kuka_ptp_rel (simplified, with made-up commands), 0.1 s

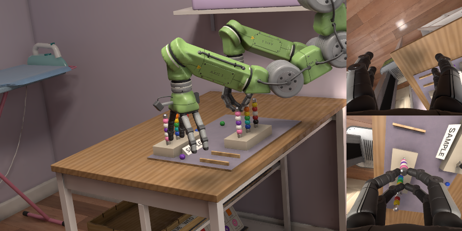R joints -34 -8 63 60 115 154 141, 435 39 147, 0 0 -100, 99 14 0, 11, tips 18 -14 146, 18 13 146, -18 7 144, -18 -7 144. L joints 36 -14 69 62 111 158 -138, 409 435 157, 0 0 -100, 84 -54 0, 126, tips 18 74 147, 18 -74 147, -18 -74 147, -18 74 147. Torso joints 692. Base. Camera -432 1773 676, 53 -80 -27, -85 -52 -11

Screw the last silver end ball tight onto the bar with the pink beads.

R: PTP_REL {A1 -0.12, A2 0.09, A3 -0.90, A4 1.17, A5 -0.88, A6 1.00, A7 3.72}
R: GRIP(0.0)
R: SET_thumb({thumb_x -0.1, thumb_y -2.8, thumb_z 1.2})
R: SET_index({index_x 0.0, index_y 3.3, index_z 0.9})
L: PTP_REL {A1 0.00, A2 0.02, A3 -0.08, A4 0.05, A5 0.03, A6 -0.04, A7 0.03}
